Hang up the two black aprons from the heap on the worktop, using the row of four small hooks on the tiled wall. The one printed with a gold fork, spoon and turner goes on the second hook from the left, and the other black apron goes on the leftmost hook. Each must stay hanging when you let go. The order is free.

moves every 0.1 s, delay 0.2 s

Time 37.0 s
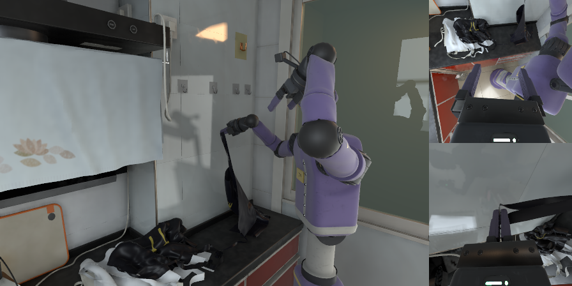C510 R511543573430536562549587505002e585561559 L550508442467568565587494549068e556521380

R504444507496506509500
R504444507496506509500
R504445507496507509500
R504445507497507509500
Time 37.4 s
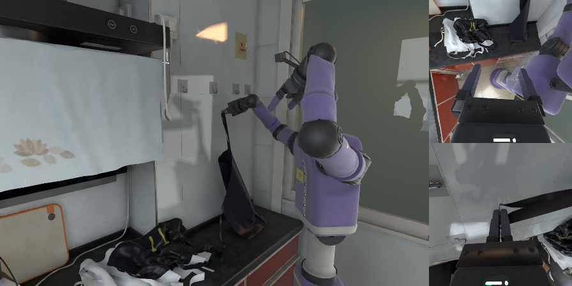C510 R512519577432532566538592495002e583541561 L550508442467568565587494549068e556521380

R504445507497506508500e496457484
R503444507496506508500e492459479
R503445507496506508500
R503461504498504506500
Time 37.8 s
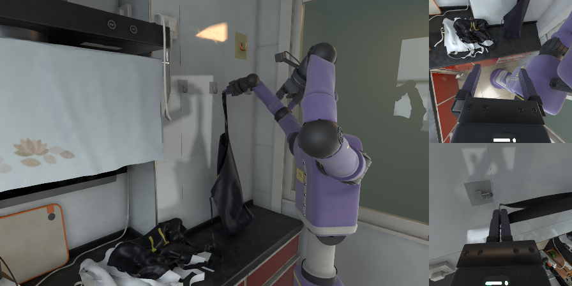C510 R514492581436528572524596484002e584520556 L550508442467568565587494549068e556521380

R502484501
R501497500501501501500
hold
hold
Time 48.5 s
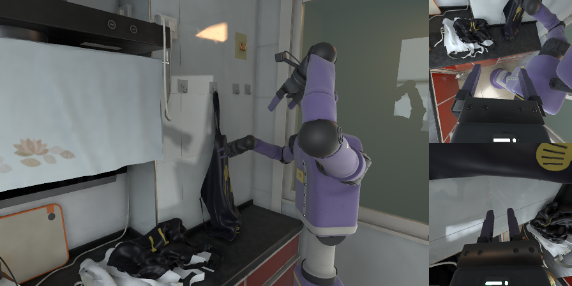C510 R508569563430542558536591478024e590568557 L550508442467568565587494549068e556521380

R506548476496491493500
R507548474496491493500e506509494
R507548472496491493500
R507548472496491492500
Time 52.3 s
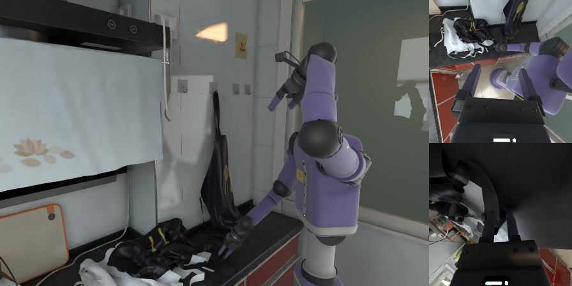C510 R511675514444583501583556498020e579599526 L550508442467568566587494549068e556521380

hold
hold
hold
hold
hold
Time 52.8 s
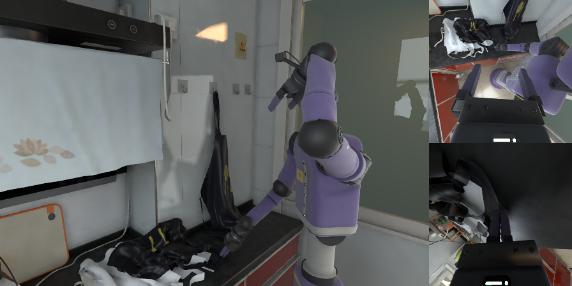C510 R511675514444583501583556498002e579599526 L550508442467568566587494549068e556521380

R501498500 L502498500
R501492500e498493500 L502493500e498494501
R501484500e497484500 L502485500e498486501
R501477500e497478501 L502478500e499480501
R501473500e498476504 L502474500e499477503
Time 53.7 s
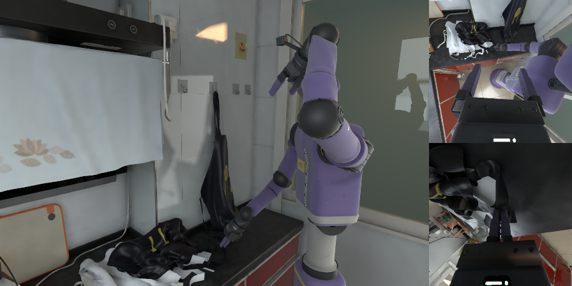C510 R511663514444583501583556498002e579588527 L550496442467568565587494549068e555509381

R502493500e495488495 L502493500e499493497
hold
R501499500
L501499500
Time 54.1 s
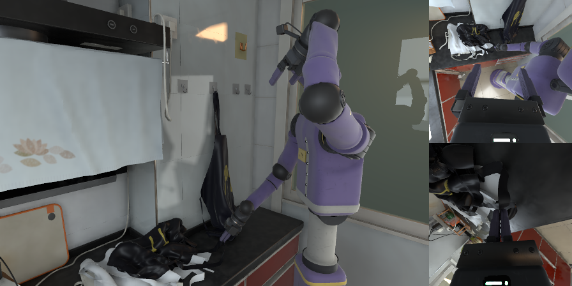C510 R511657514444583501583556498002e578580526 L550490442467568566587494549068e555503380

hold
R501498500
R497483504501502502500
R491461509502504504500
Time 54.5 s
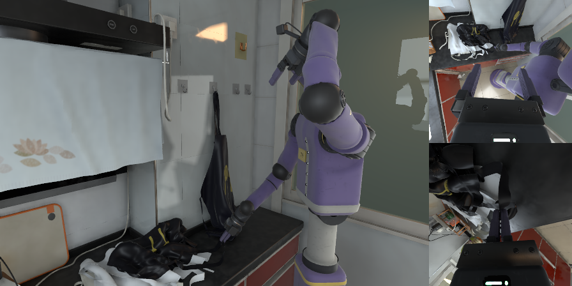C510 R511657514444583501583556498002e578580527 L550490442467568566587494549068e555503380

R488450512502505506500
R487447513502506506500
R487447513502506506500
R487447513502506506500
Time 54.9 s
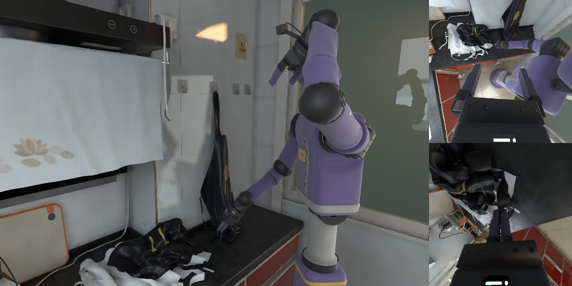C510 R508643517440580506580560495002e581577534 L550490442467568566587494549068e555503380

R487446512502506507500
R487446512503506507500
R487447513503506506500
R487447513502506506500
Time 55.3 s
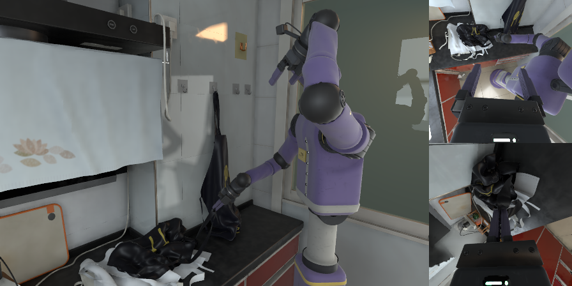C510 R502623522435575513574566491002e581570542 L550490442467568566587494549068e555503380

R487446513502506506500
R487446513503507506500
R487446512503507506500
R488445512502506507500
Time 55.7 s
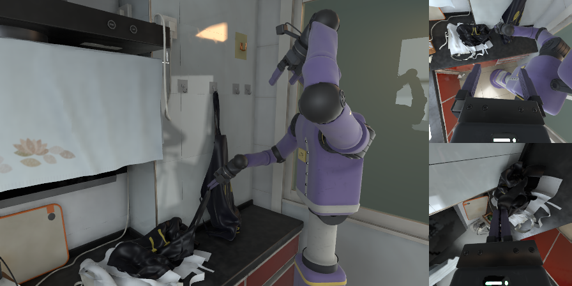C510 R496600528430568521567573487002e577564547 L550490442467568566587494549068e555503380

R489446512502506507500
R489446512503506506500
R490446510503506506500
R491446509503506506500
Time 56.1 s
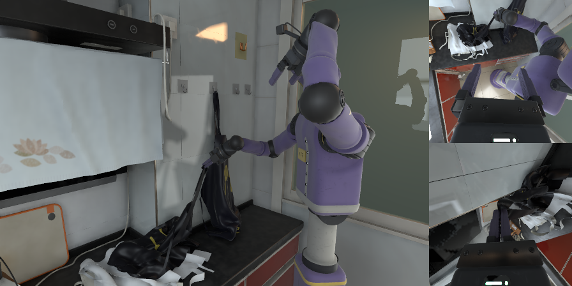C510 R490574534427560532558580483002e571558549 L550490442467568565587494549068e555503380

R492446509502506506500
R492445508502506507500
R493445506503506507500
R494444506503507507500
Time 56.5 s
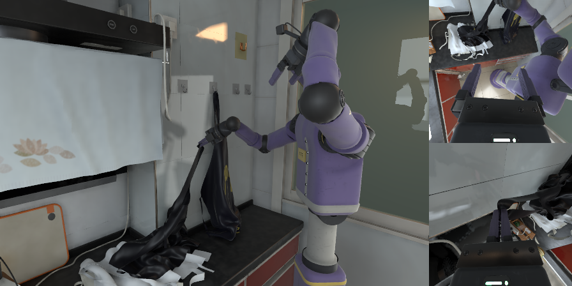C510 R485550539425553541550585482002e561552547 L550490442467568565587494549068e555503380

R495444505503507507500
R496444504503506507500
R497445503503506507500
R497444503503506507500
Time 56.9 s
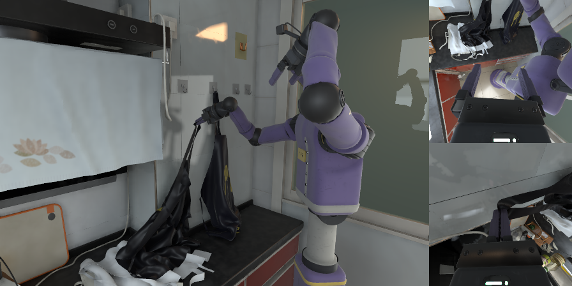C510 R482526542425544550540590480002e550543543 L550490442467568565587494549068e556503380

R497443503503507507500
R497444503503507507500
R498444503504506507500
R498444502504506507500
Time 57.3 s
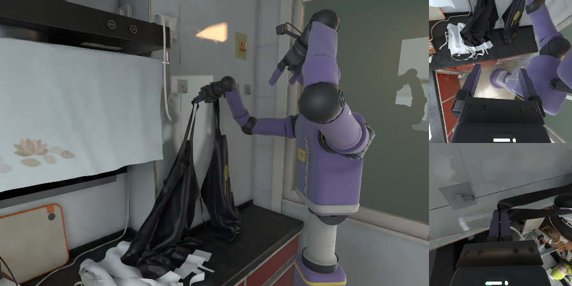C510 R480502544427535558530593480002e542529537 L550490442467568565587494549068e556503380

R499460501503505506500
R501483500
hold
hold
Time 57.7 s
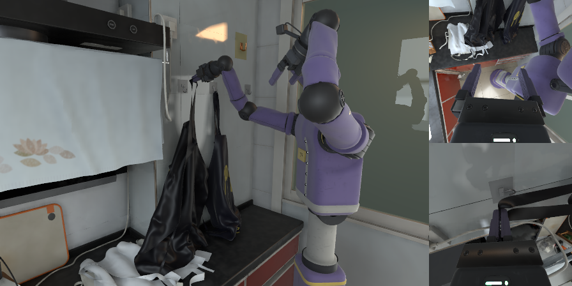C510 R478480545430527566520596482002e539513529 L550490442467568565587494549068e556503380

hold
hold
R502500499
hold
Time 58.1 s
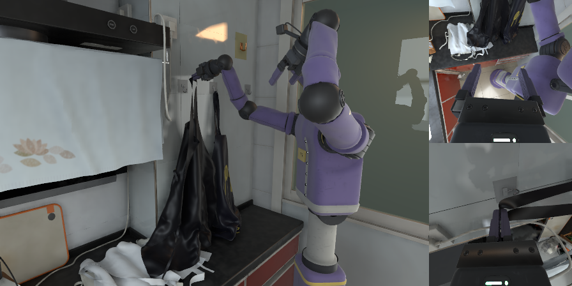C510 R478479545430526566519597483002e539513529 L550490442467568565587494549068e556503380

hold
hold
hold
hold
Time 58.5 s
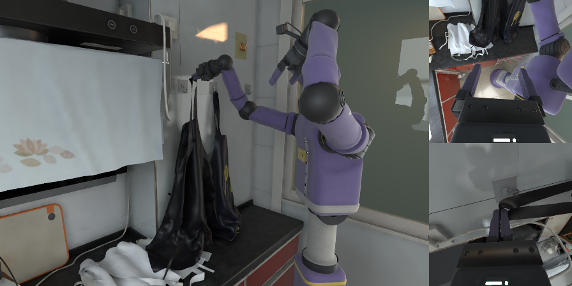C510 R478479545430526566519597483002e539513529 L550490442467568566587494549068e556503380

hold
hold
hold
hold
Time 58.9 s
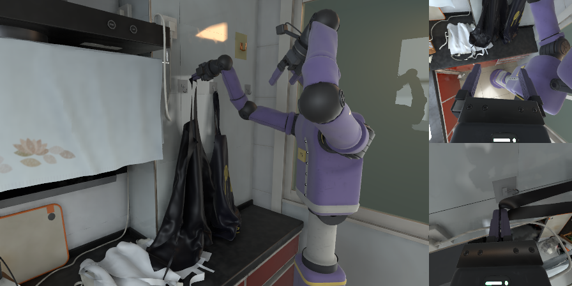C510 R478479545430526566519597483002e539513529 L550490442467568565587494549068e556503380

hold
hold
hold
hold
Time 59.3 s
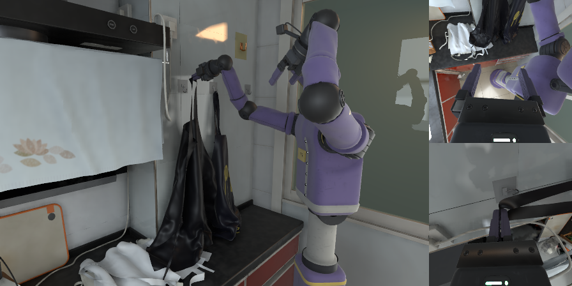C510 R478479545430526566519597483002e539513529 L550490442467568566587494549068e556503380

hold
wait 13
R491510506
R480518513
R480515515
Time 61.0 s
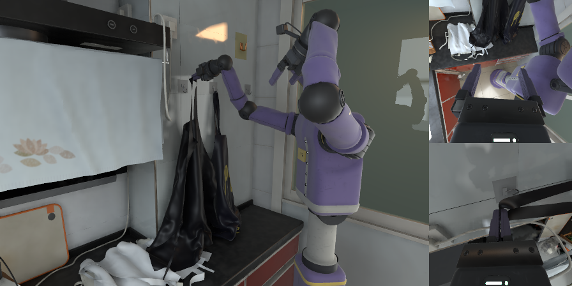C510 R477480546430526566519597483002e539513529 L550490442467568566587494549068e556503380

R486507514
R491502514
R493500513
R493500509
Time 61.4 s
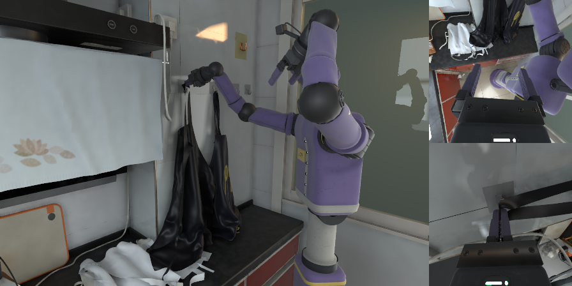C510 R469486552430526566519597482002e538515529 L549490442467568565587494549068e556503380

R492500505
R492501498
R493503493
R495508494
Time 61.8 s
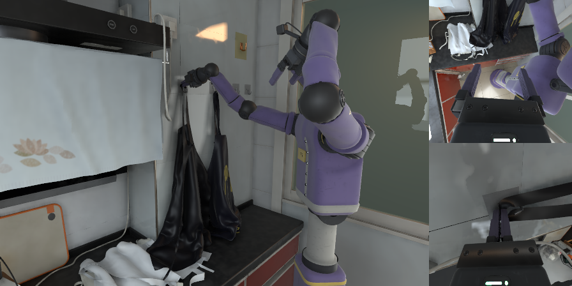C510 R465486556430526567519597482002e538513527 L550490442467568565587494549068e556503380

R498511497
R501512500
R503512500
R503508500
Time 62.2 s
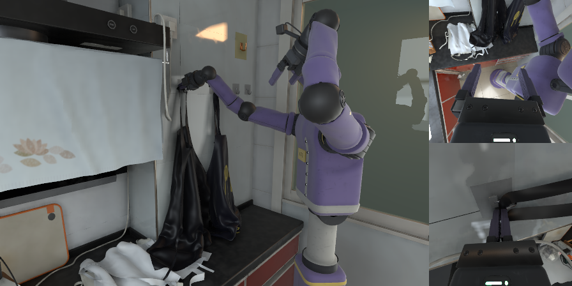C510 R462489554430526567519597483002e537514526 L549490442467568566587494549068e555503380

hold
hold
hold
hold
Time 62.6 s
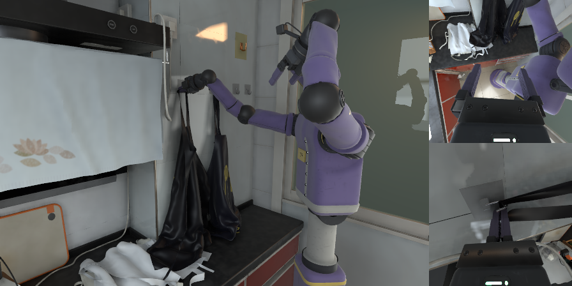C510 R462492554430526566519597483002e537518527 L550490442467568566587494549068e556503380

hold
hold
R503500500500500500515
hold
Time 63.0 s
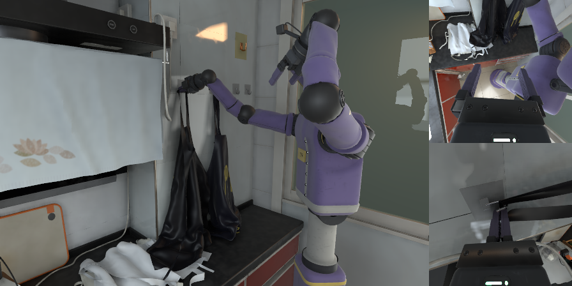C510 R462492554430526566519597483002e537518527 L550490442467568566587494549068e556503380

hold
hold
hold
hold
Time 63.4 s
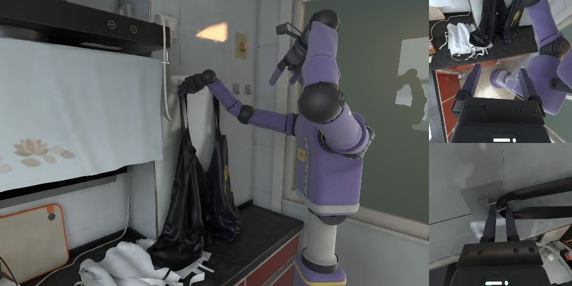C510 R462493554430526566519597483017e537518527 L550490442467568565587494549068e556503380

hold
hold
hold
R503499499
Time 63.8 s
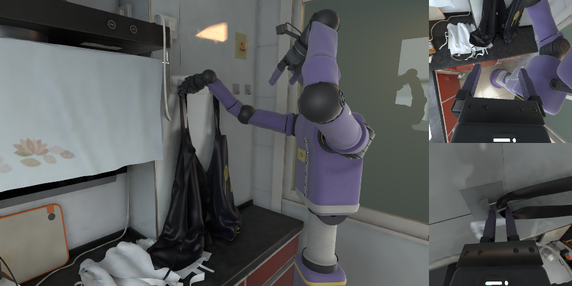C510 R462493554430526566519597483017e537518527 L550490442467568565587494549068e556503380

hold
hold
R510500493500500500511
R518501486
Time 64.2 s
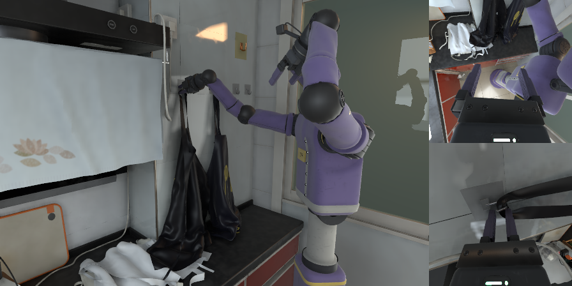C510 R462492554430526566519597483017e537518527 L550490442467568565587494549068e556503380

R525503485500500501500
R530504487501500502500
R535507489502500502500
R539509490502500503500
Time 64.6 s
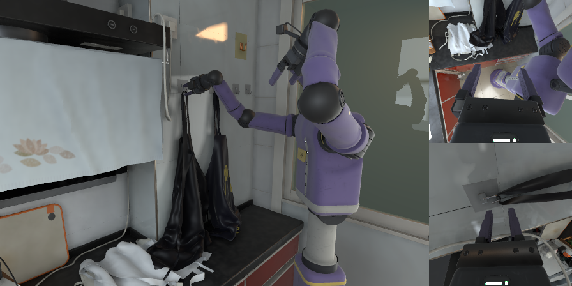C510 R470493548429524566518597483028e538522530 L550490442467568566587494549068e556503380

R541509491503500503500 L502500500
R538509492503500502500
R523506495
R508502498500501500500
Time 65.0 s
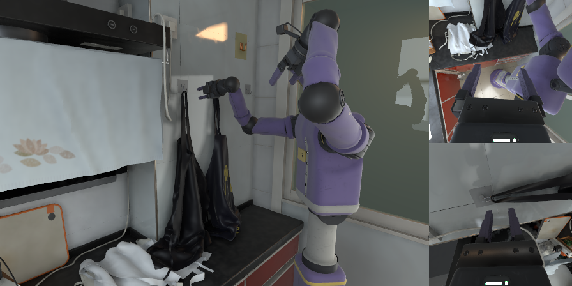C510 R487497544428518567513598488028e544530539 L550490442468568566587494549068e556503380

R502500499
hold
hold
hold
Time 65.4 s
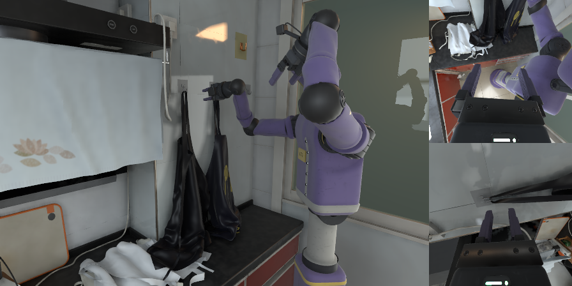C510 R490498543428517568513599488028e545532541 L550490442468568566587494549068e555503380

hold
hold
hold
hold
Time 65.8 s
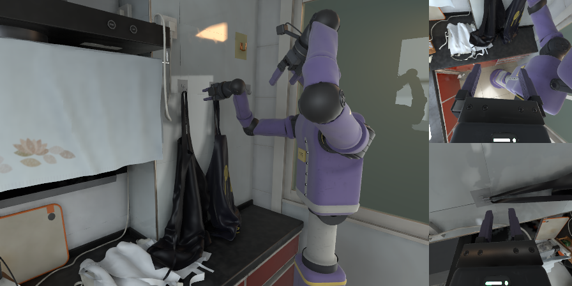C510 R490498543428517568513599488028e545532541 L550490442467568565587494549068e556503380

hold
hold
hold
hold
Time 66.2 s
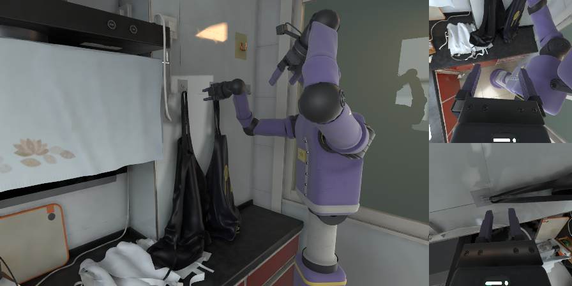C510 R490498543428517568513598488028e545532541 L550490442467568565587494549068e556503380

hold
hold
hold
hold
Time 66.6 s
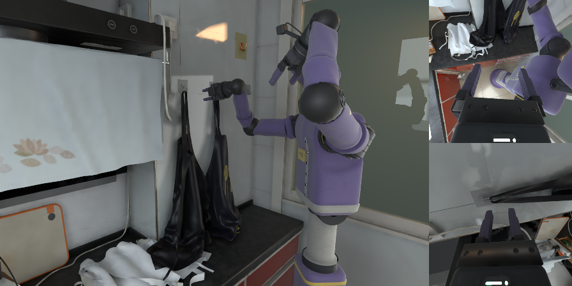C510 R490498543428517568513599488028e545532541 L550490442467568565587494549068e556503380

hold
hold
hold
hold
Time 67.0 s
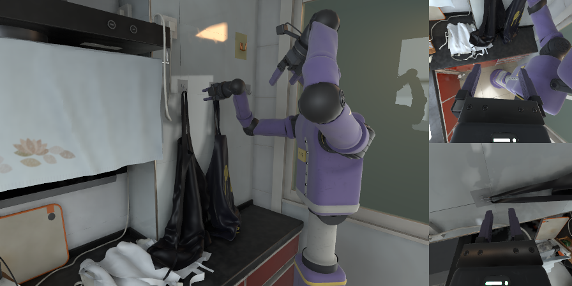C510 R490498543428517568513598488028e545532541 L550490442467568565587494549068e556503380

done
